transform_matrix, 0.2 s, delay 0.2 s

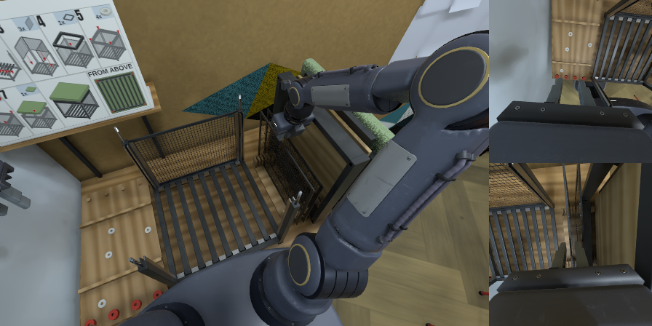R 449 -335 335, 28 -2 -96, 0 -100 2, 16. L 394 334 462, 0 0 -100, 0 -100 0, 30. Base. Camera 39 -28 881, 53 -22 -82, -38 -92 0
right matrix: 0.961 0.000 0.275 0.449 0.004 -1.000 -0.015 -0.335 0.275 0.016 -0.961 0.335; gripper: 0.016
left matrix: 1.000 0.001 0.003 0.394 0.001 -1.000 0.000 0.334 0.003 0.000 -1.000 0.462; gripper: 0.030
base: 0.000 0.000 0.000

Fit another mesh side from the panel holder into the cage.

right matrix: 0.961 0.001 0.275 0.449 0.005 -1.000 -0.015 -0.335 0.275 0.016 -0.961 0.312
